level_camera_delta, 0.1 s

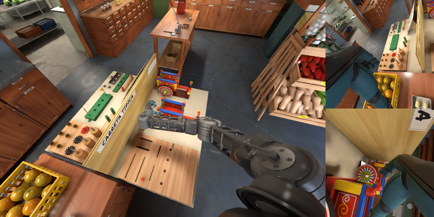R -41 730 525, 68 54 49, -56 -3 83, 96, tips 15 -12 123, 23 102 125, 6 103 125, -10 40 66. L -463 264 -193, 0 100 0, 33 0 -94, 96, tips 15 12 123, 21 -106 124, 4 -106 125, -13 -107 122. Base. Head -48 55. Camera 1806, 0 81 58, 100 0 0

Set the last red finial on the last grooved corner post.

Rt500500500i500504499m500504500r500500500 L500500500 B500500500
